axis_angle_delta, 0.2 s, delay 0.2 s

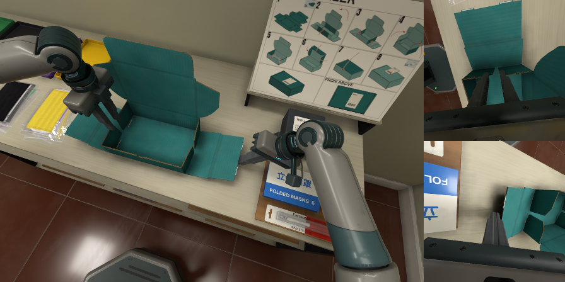R 687 -306 37, -1 49 -87, -2 87 49, 0. L 676 122 84, -5 0 -100, 100 2 -5, 28. Base. Camera 446 -273 629, 42 12 -90, 29 -96 0

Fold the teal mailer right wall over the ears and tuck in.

right position: -0.1 4.2 6.1; rotation: 0.92 0.40 -0.02 0.7; gripper: 0.0
left position: 0.0 0.0 -1.7; rotation: 0.87 0.49 -0.01 0.1; gripper: 1.7
base: 0.0 0.0 0.0
